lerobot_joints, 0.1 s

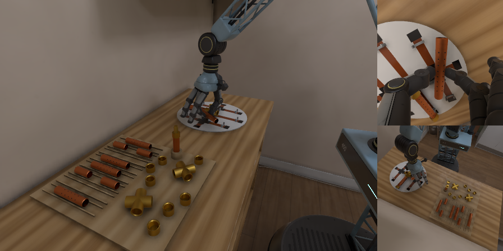R joints 12 26 -7 108 6 45 -69, 656 -183 66, 2 1 -100, 69 72 2, 16, tips 0 -21 175, 30 100 174, 0 19 178, -30 100 174. Torso joints 327. Base. Camera 498 631 437, 25 -85 -47, -96 -29 1
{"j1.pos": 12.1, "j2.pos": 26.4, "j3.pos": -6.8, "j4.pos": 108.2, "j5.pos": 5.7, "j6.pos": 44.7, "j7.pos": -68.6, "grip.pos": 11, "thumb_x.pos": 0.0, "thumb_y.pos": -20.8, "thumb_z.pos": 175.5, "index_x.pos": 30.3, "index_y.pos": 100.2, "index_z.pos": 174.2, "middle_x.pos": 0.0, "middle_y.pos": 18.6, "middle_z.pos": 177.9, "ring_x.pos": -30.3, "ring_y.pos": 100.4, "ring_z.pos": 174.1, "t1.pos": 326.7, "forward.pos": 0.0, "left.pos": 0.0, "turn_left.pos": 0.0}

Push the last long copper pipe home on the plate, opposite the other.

{"j1.pos": 18.9, "j2.pos": 22.9, "j3.pos": -4.3, "j4.pos": 111.8, "j5.pos": 4.0, "j6.pos": 45.3, "j7.pos": -84.6, "grip.pos": 1, "thumb_x.pos": 0.0, "thumb_y.pos": -11.2, "thumb_z.pos": 171.7, "index_x.pos": 30.3, "index_y.pos": 98.4, "index_z.pos": 175.4, "middle_x.pos": 0.0, "middle_y.pos": 3.8, "middle_z.pos": 172.0, "ring_x.pos": -30.3, "ring_y.pos": 98.4, "ring_z.pos": 175.4, "t1.pos": 326.7, "forward.pos": 0.0, "left.pos": 0.0, "turn_left.pos": 0.0}
